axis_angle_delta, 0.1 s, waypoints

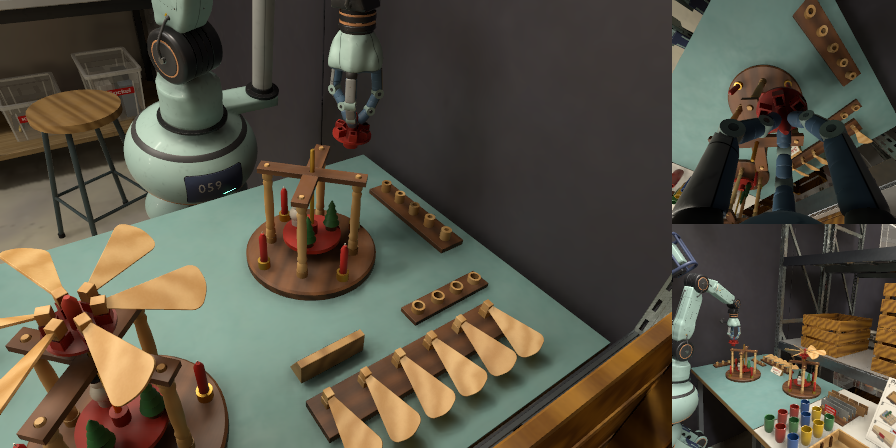R 380 165 1061, 2 2 -100, 96 28 3, 10, tips 0 -12 146, 11 7 148, -11 7 147. Base. Camera 1016 -296 1432, -65 44 -62, 54 84 4

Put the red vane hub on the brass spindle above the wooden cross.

position: 1.9 -7.0 5.5; rotation: -0.09 -0.06 -0.99 6.7; gripper: 0.0; thumb: 0.0 0.9 -0.5; index: -1.1 -0.6 -0.5; middle: 1.1 -0.6 -0.5
base: 0.0 0.0 0.0
